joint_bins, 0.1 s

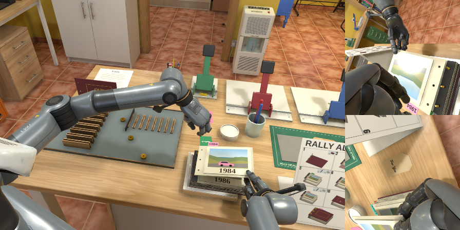R joints 18 89 -28 117 91 -31 158, 621 -300 134, 71 70 -8, 8 -19 -98, 0, tips 17 40 123, 24 56 124, 6 55 124, -14 43 57. L joints 85 31 -59 77 90 -67 -42, 658 -73 209, 35 7 -94, 9 99 11, 14, tips 16 -32 124, 25 -62 125, 6 -62 125, -13 -40 66. Torso joints 555. Base. Camera 12 -329 870, 66 37 -65, 50 -86 3

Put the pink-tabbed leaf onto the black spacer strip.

128 128 128 128 128 128 128 0 128 128 128 128 128 128 128 128 128 128 128 128 128 128 128 128 128 128 128 37 128 128 128 128 128 128 128 128 128 128 128 128 128 128 128 128
